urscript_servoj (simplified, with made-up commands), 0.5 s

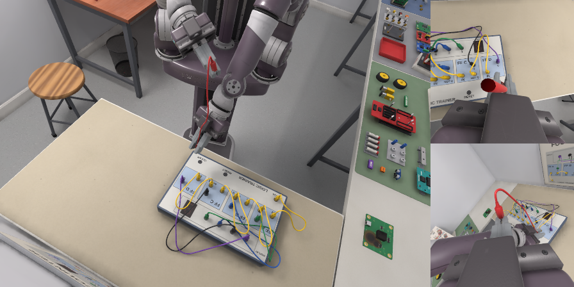R joints -16 -17 5 131 93 30 -82, 397 20 422, 61 69 -40, 56 -73 -39, 3. L joints -21 4 33 110 107 6 -117, 461 7 172, 49 -31 -82, -54 -84 -1, 12. Torso joints 728. Base. Camera 860 64 806, -56 0 -83, -19 97 12
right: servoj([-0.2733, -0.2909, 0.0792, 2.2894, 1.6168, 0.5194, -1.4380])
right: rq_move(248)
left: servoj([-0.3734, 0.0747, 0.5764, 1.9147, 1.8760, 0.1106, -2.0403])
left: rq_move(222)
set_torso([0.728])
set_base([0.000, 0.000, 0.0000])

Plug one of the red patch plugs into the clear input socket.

right: servoj([-0.2565, -0.2847, 0.1785, 2.2952, 1.7913, 0.5484, -1.6511])
right: rq_move(255)
left: servoj([-0.3507, -0.0690, 0.8790, 1.7819, 1.9519, 0.1350, -2.1434])
left: rq_move(255)
set_base([0.000, 0.000, -0.0001])
